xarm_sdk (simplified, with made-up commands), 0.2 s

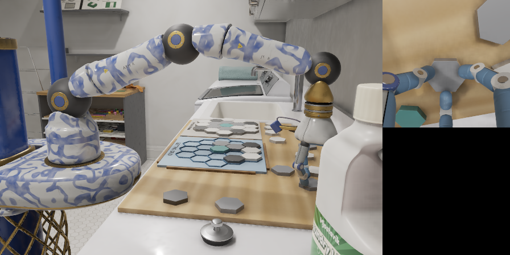R 687 -47 34, 1 0 -100, 71 70 1, 37, tips 0 -25 145, 23 13 146, -24 13 146. Base. Camera 526 -784 328, -16 96 -24, 99 17 0
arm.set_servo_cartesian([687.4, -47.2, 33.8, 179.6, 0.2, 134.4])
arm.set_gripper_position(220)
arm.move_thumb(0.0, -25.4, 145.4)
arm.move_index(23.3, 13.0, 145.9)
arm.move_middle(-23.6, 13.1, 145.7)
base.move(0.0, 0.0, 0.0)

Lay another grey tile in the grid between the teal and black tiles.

arm.set_servo_cartesian([687.6, -47.1, 35.5, 179.6, 0.2, 134.4])
arm.set_gripper_position(130)
arm.move_thumb(0.0, -14.4, 141.4)
arm.move_index(7.3, 4.0, 138.9)
arm.move_middle(-7.6, 4.1, 138.7)
base.move(0.2, 0.0, 0.0)
